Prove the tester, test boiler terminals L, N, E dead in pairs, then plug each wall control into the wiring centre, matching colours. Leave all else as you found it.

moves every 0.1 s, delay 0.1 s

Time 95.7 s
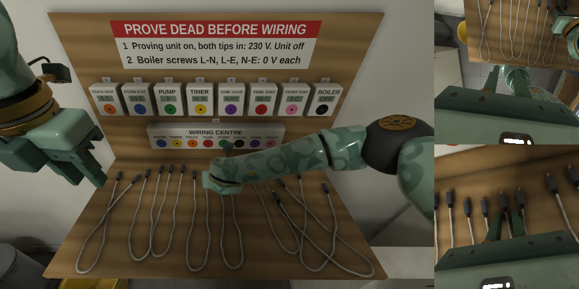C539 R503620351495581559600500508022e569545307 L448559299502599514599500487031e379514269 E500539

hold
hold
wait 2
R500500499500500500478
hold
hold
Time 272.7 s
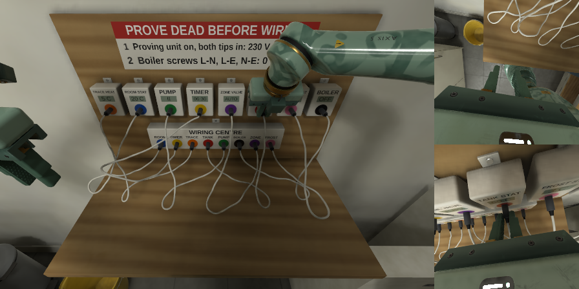C539 R532564366499584554600500503013e593514296 L429559300502599514600499491031e369520254 E500539

hold
R501500505502499500500
R502500500500500500515
R502499499
hold
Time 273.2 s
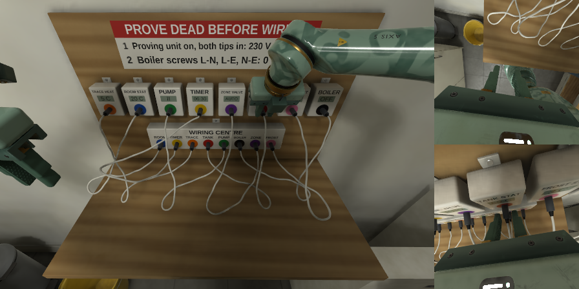C539 R533564365499584554600500503028e593514295 L429559299502599514600499491031e369519253 E500539

R500499498
R500498497500499500503
R500489491
R501479481
R504477468498500500500
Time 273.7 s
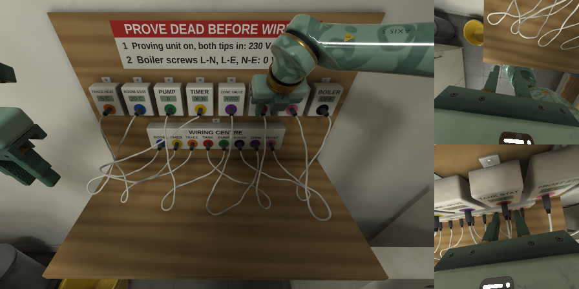C539 R533561362498584554600500504031e594513294 L429559299502599514600499491031e369519252 E500539

R508483458494500500500
R514493450490499500500
R518501444488498499500
R519504441487498499500
R519505440486499499500
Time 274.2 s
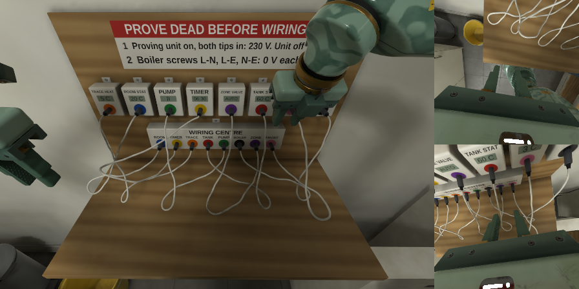C539 R539556337498591542600500506031e604507284 L429559299502599514600499491031e369519253 E500539

R519505440486499499500
R520504439486498499500
R520504440486498499500
R518504444487499499500
R511502464491499499500
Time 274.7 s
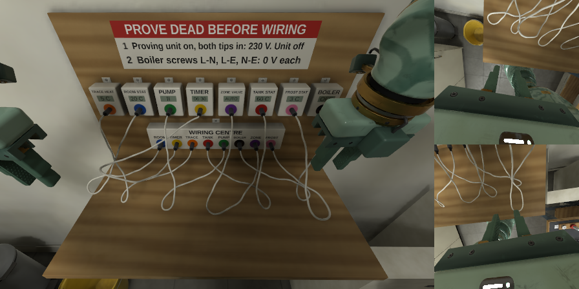C539 R550558305498598519600500508031e617508272 L429559299502599514600499491031e369519253 E500539

R504501487
hold
R500500500
hold
hold
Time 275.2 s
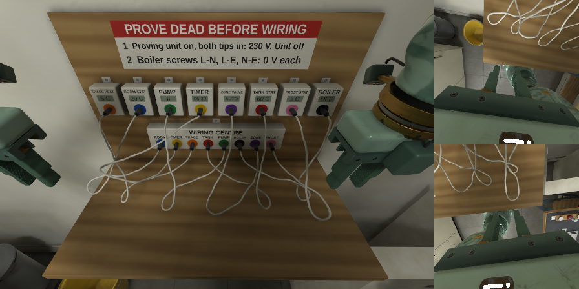C539 R552559299499599514600500509031e621509268 L429559299502599514600499491031e369519253 E500539

hold
R500499500
hold
hold
hold
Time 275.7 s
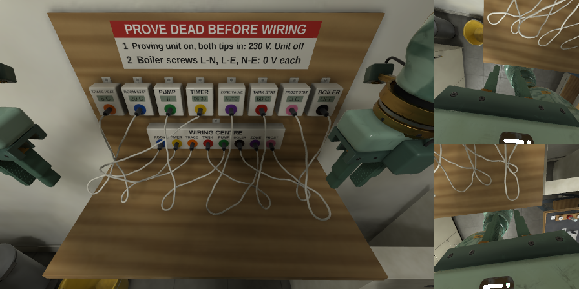C539 R552558299499599514600500509031e620509268 L429559299502599514600499491031e369519253 E500539

hold
hold
hold
hold
hold
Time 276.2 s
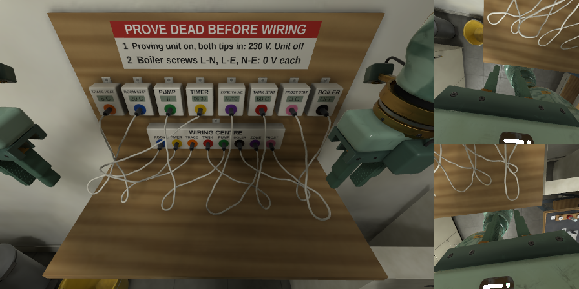C539 R552558299499599514600500509031e620509268 L429559299502599514600499491031e369519253 E500539

done
